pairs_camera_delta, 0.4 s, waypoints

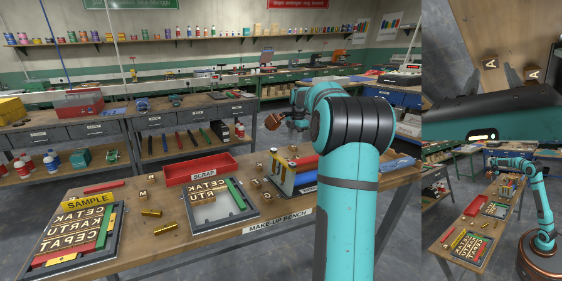R 427 0 975, 4 90 42, 29 39 -87, 52. Camera 498, -5 -90 -43

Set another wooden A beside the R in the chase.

position x=+2 y=+2 z=+3 rotation rx=+0.2 ry=+0.0 rz=-0.1
